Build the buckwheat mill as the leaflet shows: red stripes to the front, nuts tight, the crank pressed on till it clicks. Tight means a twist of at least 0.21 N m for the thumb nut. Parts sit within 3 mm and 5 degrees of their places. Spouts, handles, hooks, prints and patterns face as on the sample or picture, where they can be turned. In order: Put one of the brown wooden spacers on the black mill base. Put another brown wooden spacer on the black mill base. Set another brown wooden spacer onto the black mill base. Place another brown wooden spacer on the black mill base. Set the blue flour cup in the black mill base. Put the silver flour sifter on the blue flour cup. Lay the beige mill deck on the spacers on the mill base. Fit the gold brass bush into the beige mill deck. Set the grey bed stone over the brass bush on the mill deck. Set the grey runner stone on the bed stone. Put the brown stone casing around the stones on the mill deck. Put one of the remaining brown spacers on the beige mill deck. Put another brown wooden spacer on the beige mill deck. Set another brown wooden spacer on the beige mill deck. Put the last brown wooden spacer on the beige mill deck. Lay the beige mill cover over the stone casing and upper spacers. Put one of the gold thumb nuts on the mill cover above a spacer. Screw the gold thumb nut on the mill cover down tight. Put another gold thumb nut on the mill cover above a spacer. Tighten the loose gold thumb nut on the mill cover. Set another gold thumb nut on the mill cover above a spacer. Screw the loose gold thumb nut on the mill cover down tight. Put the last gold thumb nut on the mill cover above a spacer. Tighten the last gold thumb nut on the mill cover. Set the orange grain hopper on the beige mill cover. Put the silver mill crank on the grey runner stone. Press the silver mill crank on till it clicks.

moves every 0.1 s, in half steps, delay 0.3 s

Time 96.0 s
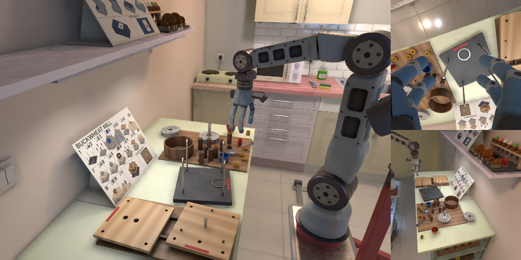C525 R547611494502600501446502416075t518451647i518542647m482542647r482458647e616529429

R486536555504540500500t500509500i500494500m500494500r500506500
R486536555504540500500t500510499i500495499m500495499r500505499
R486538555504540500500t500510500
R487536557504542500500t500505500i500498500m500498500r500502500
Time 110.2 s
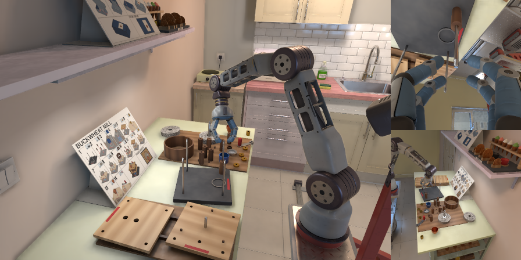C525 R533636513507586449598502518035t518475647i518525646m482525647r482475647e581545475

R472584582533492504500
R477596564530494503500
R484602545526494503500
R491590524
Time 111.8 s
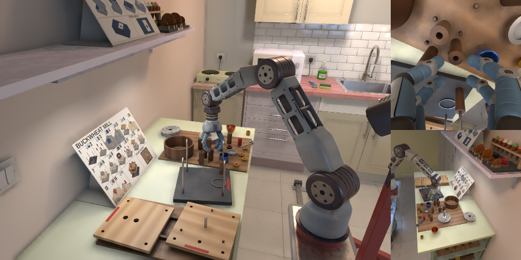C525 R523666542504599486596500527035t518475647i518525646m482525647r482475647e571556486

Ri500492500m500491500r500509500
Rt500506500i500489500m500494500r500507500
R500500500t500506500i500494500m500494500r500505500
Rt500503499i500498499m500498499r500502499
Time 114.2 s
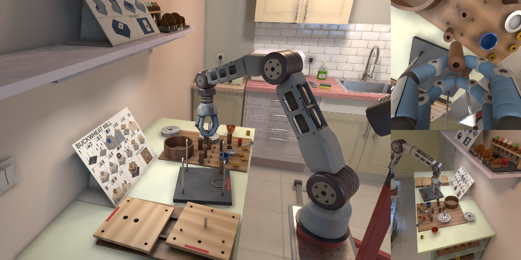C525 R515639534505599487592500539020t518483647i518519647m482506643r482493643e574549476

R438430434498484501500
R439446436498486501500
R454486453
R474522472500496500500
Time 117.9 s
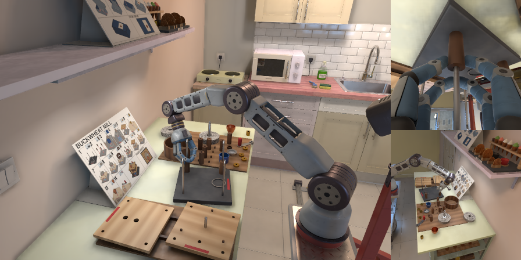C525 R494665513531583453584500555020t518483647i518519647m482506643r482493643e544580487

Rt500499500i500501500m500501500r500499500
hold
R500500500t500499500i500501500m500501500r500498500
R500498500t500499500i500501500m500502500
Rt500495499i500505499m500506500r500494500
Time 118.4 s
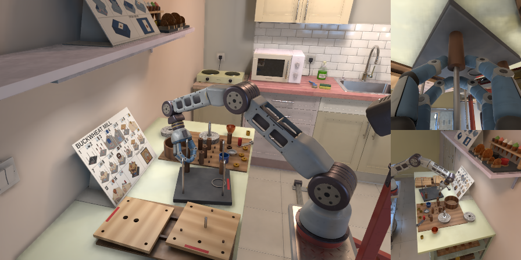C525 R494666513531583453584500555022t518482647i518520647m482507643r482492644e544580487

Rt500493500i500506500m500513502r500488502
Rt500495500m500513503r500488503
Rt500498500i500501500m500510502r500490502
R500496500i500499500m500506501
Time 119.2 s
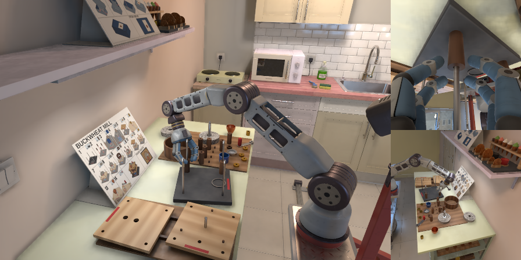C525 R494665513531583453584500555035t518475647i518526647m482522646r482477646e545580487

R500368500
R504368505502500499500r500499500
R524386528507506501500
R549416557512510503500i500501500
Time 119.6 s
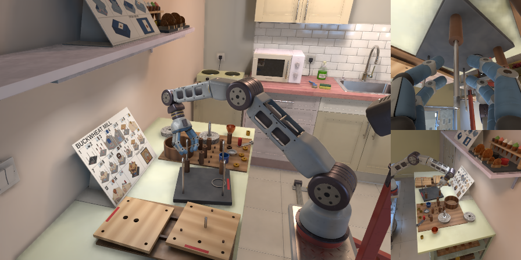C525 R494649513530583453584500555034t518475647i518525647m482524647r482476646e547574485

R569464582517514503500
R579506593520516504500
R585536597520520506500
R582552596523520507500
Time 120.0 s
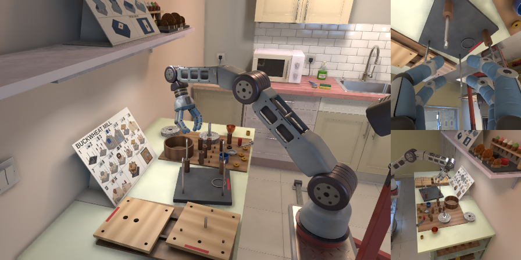C525 R499626519528586456586499552034t518475647i518525647m482525647r482475646e553568484

R578564592524520509500
R574572587524520509500
R574578582522522510500
R569584581520520510500
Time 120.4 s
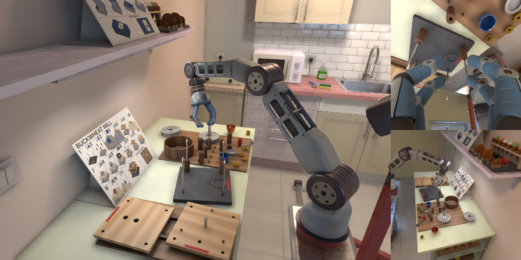C525 R515631538519592466592496540035t518475647i518525647m482525647r482475646e565562489

R567586577519518509500
R559588570517516508500
R543576550511512506500
R528560531506506504500
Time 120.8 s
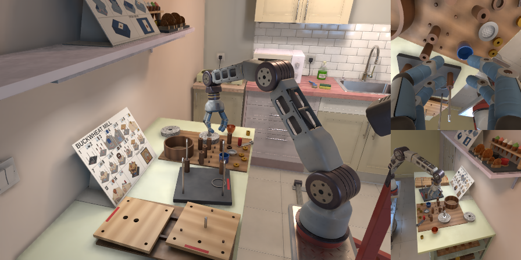C525 R529647556508597478597498525035t518475647i518525647m482525647r482475646e574560493

R513532514
R504512505
hold
hold
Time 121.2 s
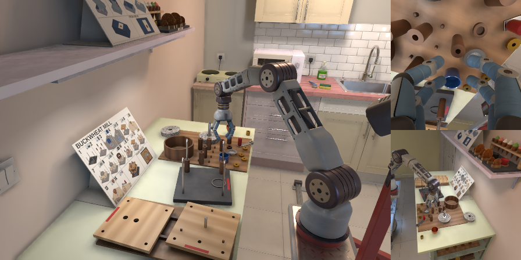C525 R538663567502599485599500516035t518475647i518525647m482525647r482475646e578564499

hold
R500512500
R500524500
R500532500
R500528500t500502500i500498500m500498500r500501500
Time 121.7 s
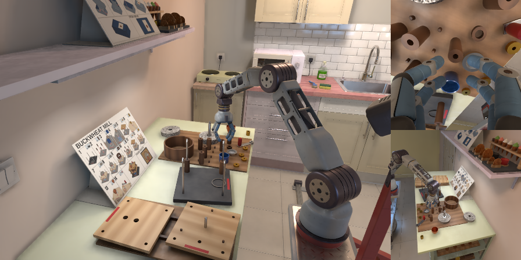C525 R539664568502599485599500517035t518475647i518525647m482525647r482475646e579564500

R500518500t500506500i500494500m500495500r500505500
R500508500t500509500i500491500m500492500r500508500
Rt500505500m500490500r500510500
R500502500t500505500i500494500m500495500r500505500
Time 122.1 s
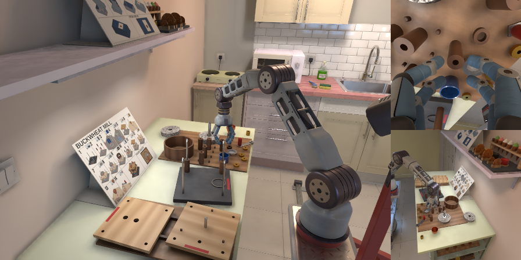C525 R539669568502599485599500517034t518476647i518525647m482525647r482475646e578566501

Rt500500499i500500499m500495500r500505500
Rt500505499i500494498m500497499r500503499
R500500500t500508497i500488496m500492497r500507497
R500498500t500510497i500486495m500491496r500509496
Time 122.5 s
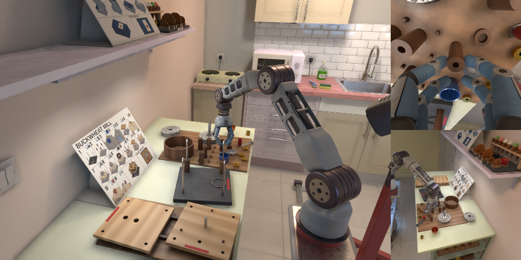C525 R539670568502599486599500517022t518482647i518519647m482515647r482484646e578566502

Ri500486495r500507497
Ri500485495m500496498
Rt500510496
Ri500486495
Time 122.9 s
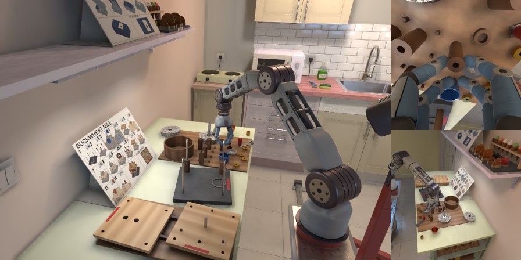C525 R539670568502599485599500517020t518483647i518519647m482508644r482491644e578566502

R500498500
R500488500
R500472500
R499450498
R496430491500496500500
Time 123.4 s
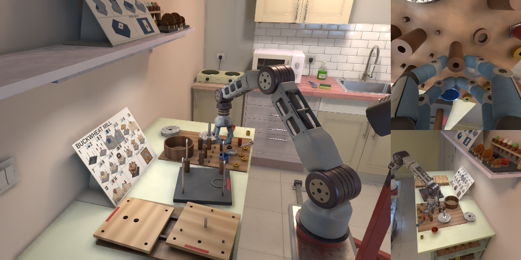C525 R539670568502599485599500517020t519483647i518518647m482506643r482493643e578566502

R486416469500488500500
R474414444500482500500
R462424418500480500500
R456440406500478500500
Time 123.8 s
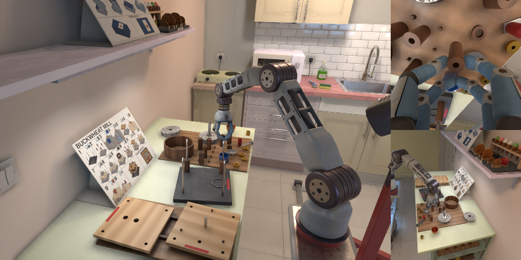C525 R539661567502599486598500517020t519483647i518518647m482506643r482493643e579563499

R450454398500474500500
R449460396498472501500
R449464396498472501500
R452464397498472501500
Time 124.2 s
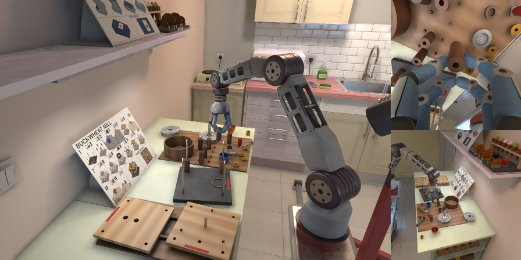C525 R532646553504599487595500531020t519483647i518518647m482506643r482493643e579552486

R452462397498472501500
R450462398498472501500
R450462398498472501500
R450464398498472501500
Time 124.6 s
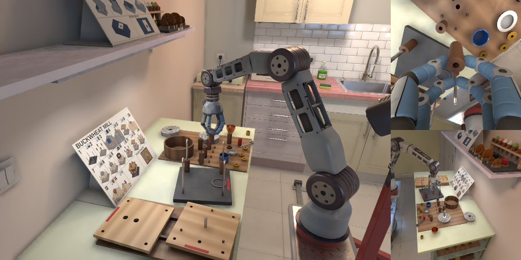C525 R522638531507599488587500549020t519483647i518518647m482506643r482493643e578545472

R450462398500472500500
R449462396500472500500
R449462396498474501500
R448464398497476499500
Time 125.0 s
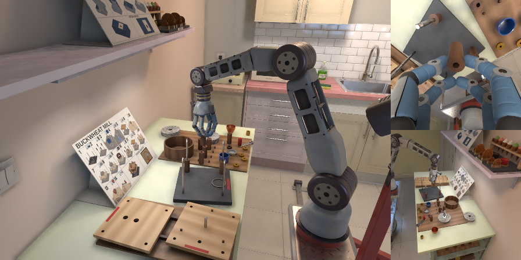C525 R512630510509599489575501566020t519483647i518518647m482506643r482493643e578540460

R449468400497480499500
R452478403498482501500
R463498425498488501500
R475514452
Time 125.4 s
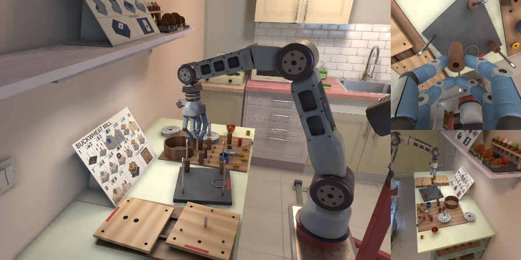C525 R502622489511599491562501579020t519483647i518518647m482506643r482493643e576539451

R488516479500498500500
R497506493
hold
R500500500498500501500
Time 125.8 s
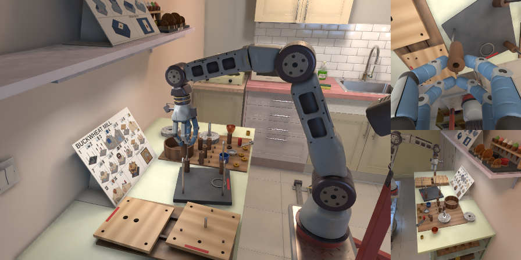C525 R494621473512599491554501584020t519483647i518518647m482506643r482493643e573539446

hold
hold
hold
R501504502
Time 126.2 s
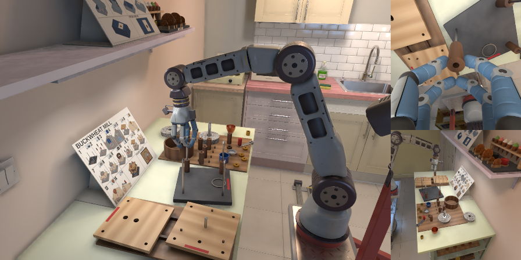C525 R493622472512599491554501584020t519483647i518518647m482506643r482493643e573539445

R501510502
R501512502
R500510500
R500508500
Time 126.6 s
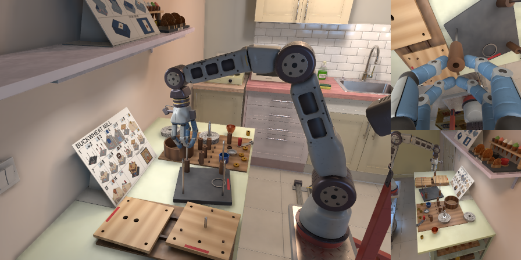C525 R493622472512599491554502584020t519483647i518518647m482506643r482493643e573539446

R500508500
R500506500
hold
hold
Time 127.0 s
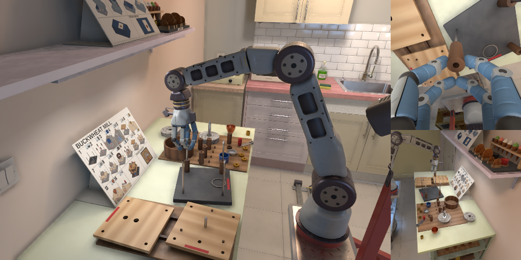C525 R493624472512599491554501584020t519483647i518518647m482506643r482493643e573539446

hold
R500530500499500498500
R498560501497500495500
R497578504491500485500
R495574504484500475500
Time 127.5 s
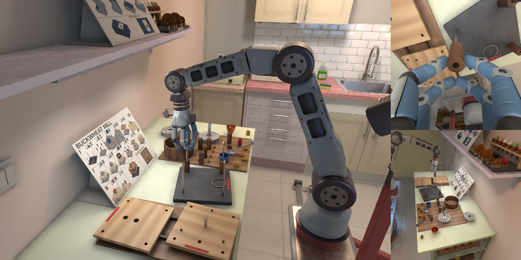C525 R493625472512599491554501584020t519483647i518518647m482506643r482493643e573539446

R494572505479500470500
R493566503478500468500
R495566503480500467500
R493572503481500469500
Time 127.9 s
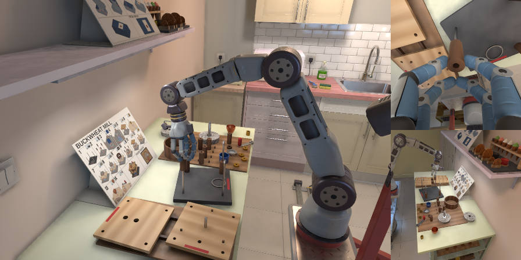C525 R493638472522596485554501584020t519483647i518518647m482506643r482493643e563545450

R496578502485500478500
R499578503492500488500
R500558500
R500538500
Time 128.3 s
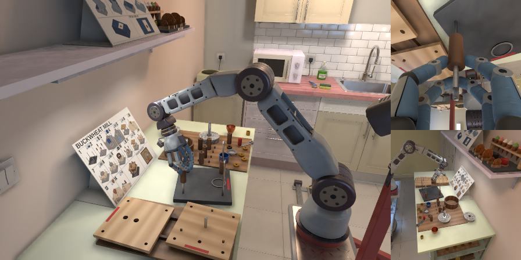C525 R493652473542586472554501584020t519483647i518518647m482506643r482493643e547559458

R500516500
hold
hold
hold
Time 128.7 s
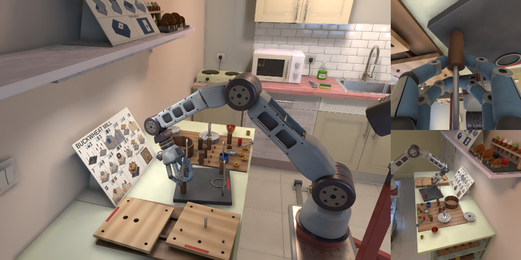C525 R493664473547583469554501584019t519483647i518518647m482506643r482493643e540566461

R500500500t500505499i500493498m500499500r500501500
R500502500t500501500i500499500m500499500r500501500
Rt500499500i500501500m500501500r500499500
hold
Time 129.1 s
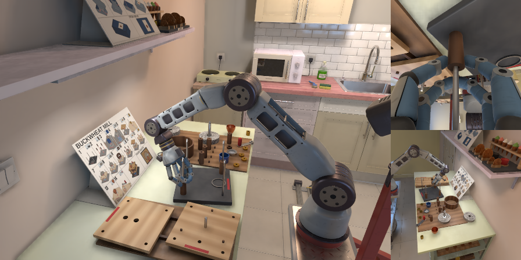C525 R493665473546583469554501584020t519483647i518518647m482506643r482493643e540566461

R500500500t500499500i500501500m500502500r500498500
R500498500r500498500
Rt500495499i500505499m500506500r500494500
Rt500493500i500506500m500512502r500488502
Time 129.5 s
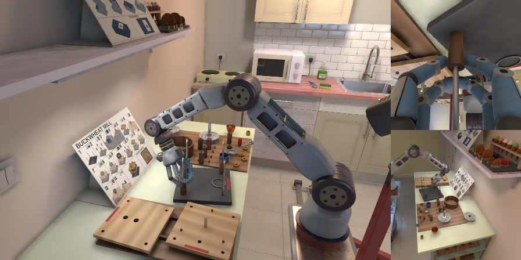C525 R493665473546583469554501584023t519481647i518520647m482508643r482492643e540566461

Rt500495500i500504500m500513503r500488503
Ri500501500m500510502r500490502
R500496500m500506502
R500476500m500503501r500497501
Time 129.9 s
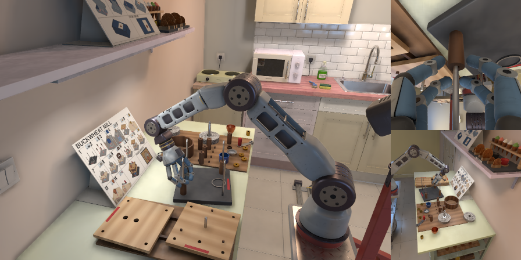C525 R493665473547583469554501584033t519476647i518525647m482516644r482484644e540566461

R500448500
R500410500m500501500
R500384500m500502500r500499500
R501368502
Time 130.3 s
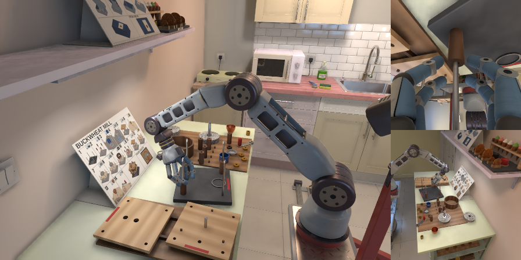C525 R493662473547583469554501584034t519475647i518525647m482523647r482476646e541566461

R502368510503502501500m500501500
R514386540507508506500
R527412576513514509500
R537452608517518512500
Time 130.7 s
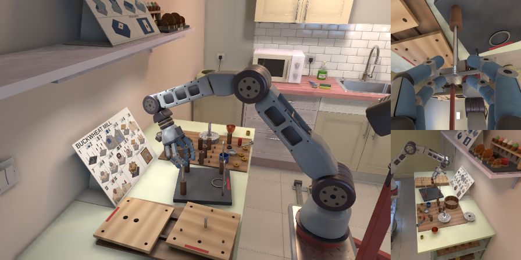C525 R492638473546583469554501584034t519475647i518525647m482525647r482475647e547559458

R542488622518518514500
R543520625518520514500
R542538622518522516500
R541556616519522518500
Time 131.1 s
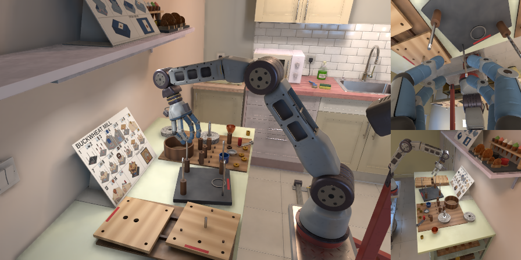C525 R498623490537589474563497578034t519475647i518525647m482525647r482475647e556552461

R537568608519522518500
R536582600517520517500
R533592595515518517500
R527602578511516515500
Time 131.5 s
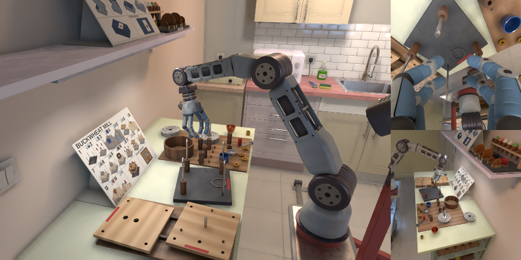C525 R506632515522595480574497567034t519475647i518525647m482525647r482475647e564551469

R520608557510512511500
R510596531505508506500
R503572512
R499538503
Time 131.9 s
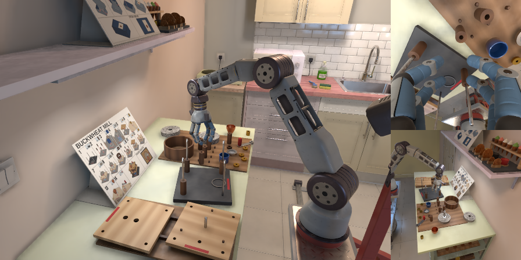C525 R512651533510599486582500557034t519475647i518525647m482525647r482475647e567553478

R500514500
hold
hold
R499506498
